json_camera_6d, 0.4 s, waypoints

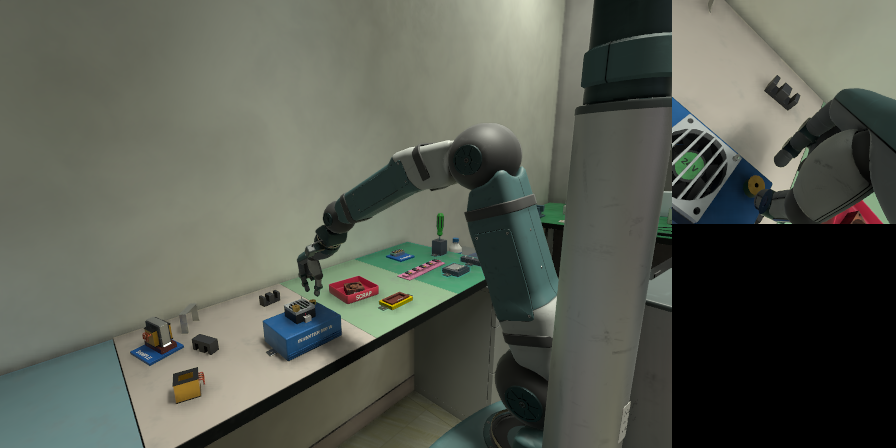R -64 173 894, 6 97 22, -64 -13 75, 14, tips 14 26 124, 15 68 126, 7 43 74. Camera 469, -5 -97 -22
{"arm": {"position": [-0.064, 0.173, 0.894], "rotation": [-0.763, 0.184, -0.620, -0.644, -0.134, 0.753], "gripper": 0.014, "thumb": [0.014, 0.026, 0.124], "index": [0.015, 0.068, 0.126], "middle": [0.007, 0.043, 0.074]}}

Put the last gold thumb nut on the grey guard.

{"arm": {"position": [-0.063, 0.202, 0.900], "rotation": [-0.760, 0.185, -0.623, -0.647, -0.135, 0.750], "gripper": 0.014, "thumb": [0.014, 0.026, 0.124], "index": [0.015, 0.067, 0.126], "middle": [0.006, 0.043, 0.073]}}
